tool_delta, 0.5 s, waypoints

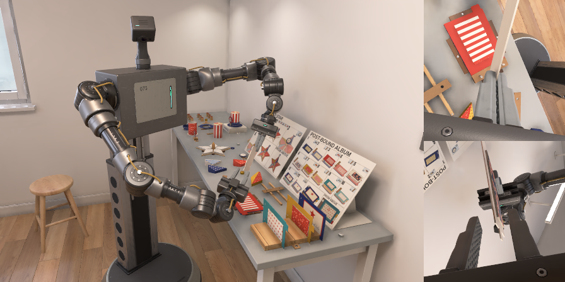R 126 539 1116, 44 -34 83, -90 -25 37, 32. L 200 494 1266, -36 88 -30, -90 -24 37, 0. Base. Camera 731, 0 34 94, 100 -1 0

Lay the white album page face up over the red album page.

R500500511500500500500 L500499500500500500499 B500500500
